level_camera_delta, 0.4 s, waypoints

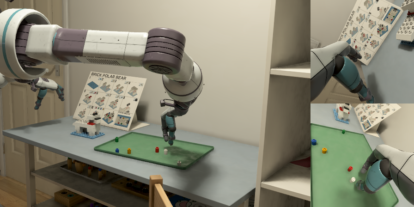R 71 496 1667, 0 100 0, -32 0 95, 13, tips 22 34 153, 23 82 155, 8 54 93. L -540 426 2050, -11 88 47, -75 24 -62, 119, tips 22 14 152, 30 -130 154, 6 -130 154. Camera 567, 1 20 98, 100 -3 0

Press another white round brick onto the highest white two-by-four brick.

R501511499500500499500t500501500i500500500m500500500 L500500500
